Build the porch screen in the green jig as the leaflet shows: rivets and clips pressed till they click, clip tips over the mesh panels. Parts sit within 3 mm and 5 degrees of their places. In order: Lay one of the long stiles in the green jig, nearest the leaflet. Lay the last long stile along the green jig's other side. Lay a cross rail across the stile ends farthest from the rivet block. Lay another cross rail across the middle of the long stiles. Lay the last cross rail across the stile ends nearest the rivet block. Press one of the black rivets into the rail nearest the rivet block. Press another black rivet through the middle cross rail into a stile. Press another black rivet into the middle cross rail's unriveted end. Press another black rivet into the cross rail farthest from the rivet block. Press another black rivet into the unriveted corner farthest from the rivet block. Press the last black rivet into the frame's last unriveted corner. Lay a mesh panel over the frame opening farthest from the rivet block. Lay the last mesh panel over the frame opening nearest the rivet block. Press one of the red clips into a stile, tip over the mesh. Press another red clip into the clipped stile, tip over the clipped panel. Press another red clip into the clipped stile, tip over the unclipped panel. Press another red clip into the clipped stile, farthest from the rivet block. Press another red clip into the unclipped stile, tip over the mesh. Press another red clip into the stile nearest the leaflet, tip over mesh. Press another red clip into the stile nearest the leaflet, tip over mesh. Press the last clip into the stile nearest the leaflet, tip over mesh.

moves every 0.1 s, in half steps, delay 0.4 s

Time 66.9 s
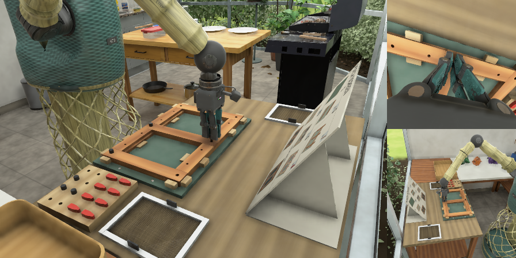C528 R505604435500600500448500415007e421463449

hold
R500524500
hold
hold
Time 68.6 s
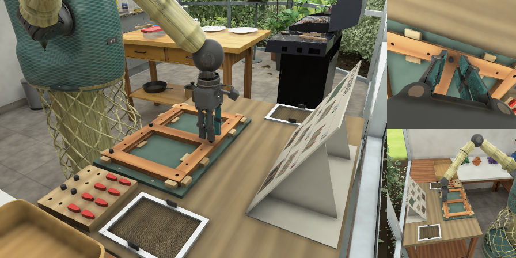C528 R503602435500600500448500415028e419462448

R378498450e407480468
R380500450499498502500e408482472
R380498450
R380498450499498502500
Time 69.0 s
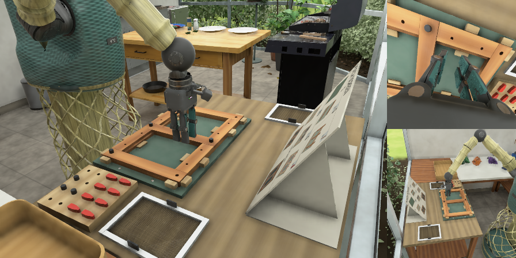C528 R482599426501600500449500414028e404455443

R378498450
R378500450501498503500e396496480
R380500450e393502482
R382504451499498502500e402502487
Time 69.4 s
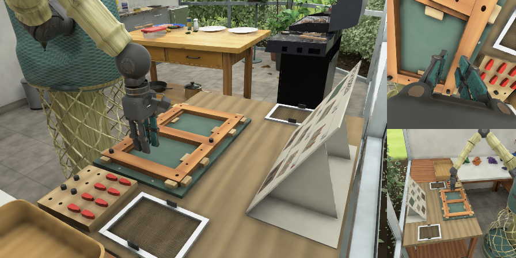C528 R459599416501600500450500413028e382451436

R391510455e418504491
R419516466e445508493
R448516479e472508495
R476510490
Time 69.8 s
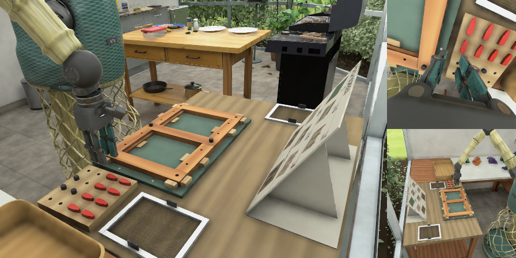C528 R428600404501600501451501413028e359450432

hold
R500498500
hold
hold
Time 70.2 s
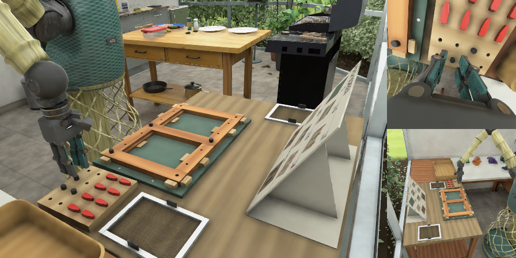C528 R412603398501600500452501412028e344452430

hold
R500512500
R500524500
R502530501
R502526501
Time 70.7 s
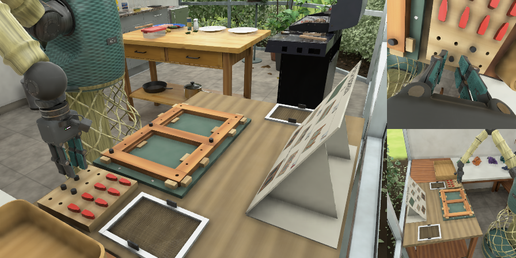C528 R412603398500600500452500412028e345451430

R499514502
R499502502
hold
R501500503500498500472
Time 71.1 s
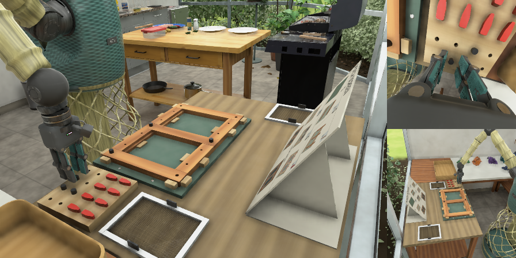C528 R412608398500600500452500412028e347454428

R502500501
hold
hold
hold
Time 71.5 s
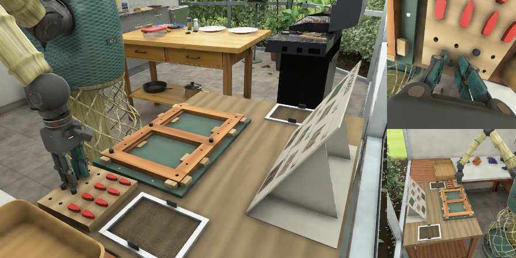C528 R412610398500600500452500412028e348455428

hold
R499476502e486488507
R501454503e474478516
R503448508e477474519
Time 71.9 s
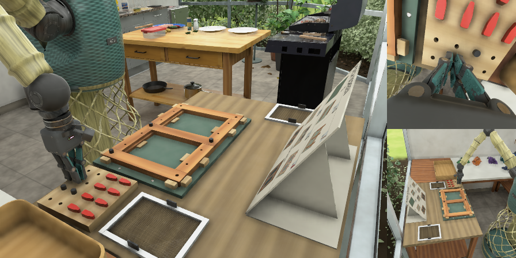C528 R412610398500600500453500412007e348455428

R510458519e492474520
R526476543499502502500e521474519
R544492569
R556500593
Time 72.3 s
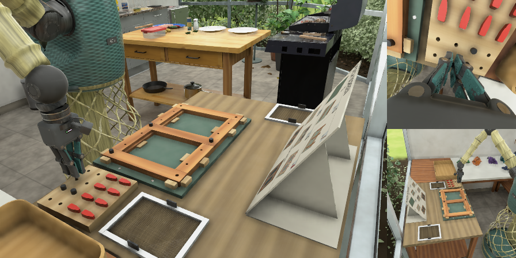C528 R412605398500600500453500412007e346452429

R561500606e584470533
R564498611501502498500e586472538
R564498611e589474542
R566500610503502499500e591476547
